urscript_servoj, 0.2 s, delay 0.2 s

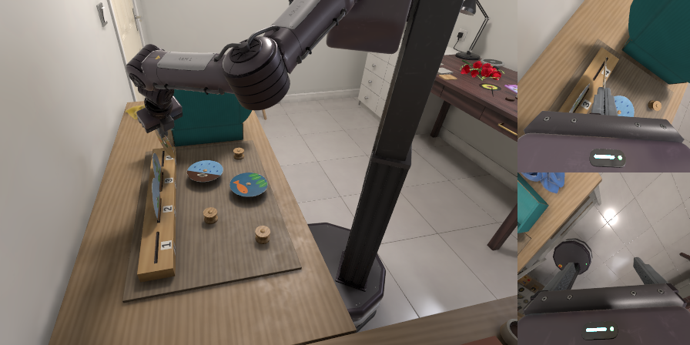R joints -5 118 -4 106 -73 24 110, 390 -475 399, 0 0 -100, 0 -100 0, 110. L joints 27 60 -36 88 -56 -9 -111, 541 310 190, 38 -35 -86, -46 -87 15, 0. Torso joints 909. Base. Camera -32 921 637, 31 -73 -60, -92 -39 0
servoj([-0.0811, 2.0614, -0.0736, 1.8574, -1.2661, 0.4221, 1.9253]) # right
rq_move(0) # right
servoj([0.4654, 1.0443, -0.6367, 1.5351, -0.9772, -0.1490, -1.9437]) # left
rq_move(254) # left
set_torso([0.909])
set_base([0.000, 0.000, 0.0000])

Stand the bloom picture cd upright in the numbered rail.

servoj([-0.0764, 2.0604, -0.0767, 1.8592, -1.2674, 0.4215, 1.9248]) # right
servoj([0.6614, 0.8900, -0.7955, 1.2036, -0.9780, 0.0326, -2.5384]) # left
